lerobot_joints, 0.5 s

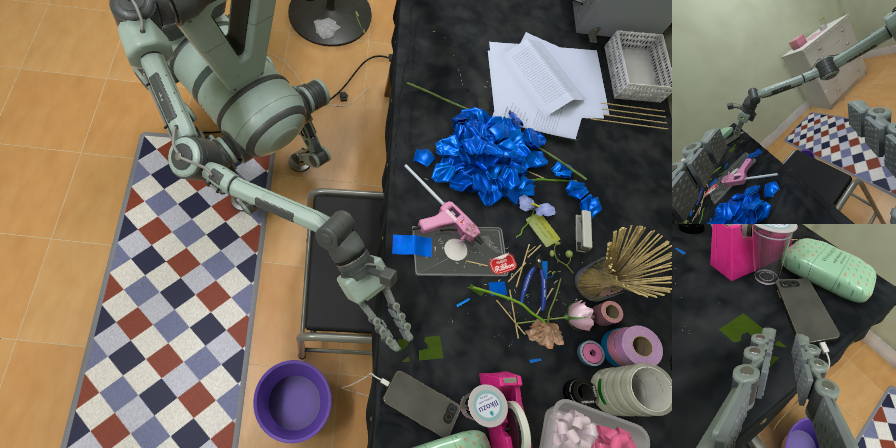R joints 77 17 -53 46 -149 50 30, 939 -203 783, 86 -3 -51, -4 -100 1, 20. L joints 11 70 29 106 -30 78 -63, 423 294 1005, 22 -97 -7, -93 -19 -32, 116. Torso joints 143. Camera 940 -424 1703, -26 28 -93, 63 77 5
{"right_j1.pos": 77.3, "right_j2.pos": 16.8, "right_j3.pos": -53.5, "right_j4.pos": 46.3, "right_j5.pos": -149.3, "right_j6.pos": 49.8, "right_j7.pos": 30.4, "right_grip.pos": 17, "left_j1.pos": 10.8, "left_j2.pos": 69.6, "left_j3.pos": 29.1, "left_j4.pos": 106.1, "left_j5.pos": -29.8, "left_j6.pos": 78.1, "left_j7.pos": -63.1, "left_grip.pos": 100, "t1.pos": 142.7}

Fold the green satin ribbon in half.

{"right_j1.pos": 79.1, "right_j2.pos": 11.9, "right_j3.pos": -54.9, "right_j4.pos": 34.5, "right_j5.pos": -147.6, "right_j6.pos": 42.8, "right_j7.pos": 27.8, "right_grip.pos": 17, "left_j1.pos": 10.9, "left_j2.pos": 69.7, "left_j3.pos": 29.0, "left_j4.pos": 106.0, "left_j5.pos": -29.7, "left_j6.pos": 78.1, "left_j7.pos": -63.1, "left_grip.pos": 100, "t1.pos": 142.5}
